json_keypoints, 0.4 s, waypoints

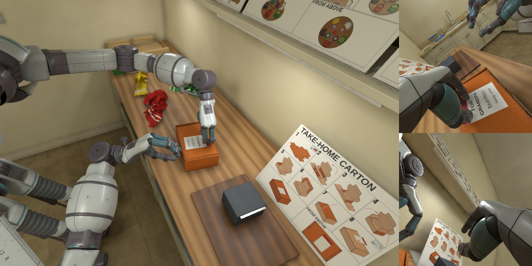R 629 -168 1060, 86 -30 -41, 39 -13 91, 26, tips 21 35 153, 30 81 155, 6 81 155. L 789 -14 960, 0 -1 -100, -1 100 -1, 24, tips 21 -35 153, 29 -80 155, 5 -80 154. Base. Camera 594 -669 1659, 18 69 -70, 97 -23 2
{"right": {"points": [525.5, -132.2, 1108.7, 620.3, -164.6, 1038.8, 637.9, -170.7, 1080.6], "thumb": [21.2, 35.0, 153.1], "index": [29.8, 80.8, 155.1], "middle": [5.7, 81.4, 154.7]}, "left": {"points": [789.1, -13.1, 1079.5, 788.5, 8.2, 959.4, 789.1, -36.1, 959.7], "thumb": [20.9, -35.4, 153.1], "index": [29.5, -80.0, 154.6], "middle": [5.4, -80.2, 154.4]}, "base": [0.0, 0.0, 0.000]}

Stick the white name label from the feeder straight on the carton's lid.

{"right": {"points": [524.5, -131.6, 1108.1, 619.4, -163.9, 1038.3, 637.0, -170.0, 1079.9], "thumb": [20.6, 34.9, 153.2], "middle": [5.8, 81.7, 154.7]}, "left": {"points": [768.7, -13.0, 1070.6, 768.9, 8.4, 950.5, 769.5, -35.5, 950.7], "thumb": [21.6, -35.7, 152.9], "index": [29.5, -80.1, 154.6], "middle": [5.3, -80.3, 154.4]}, "base": [-0.2, 0.2, 0.000]}
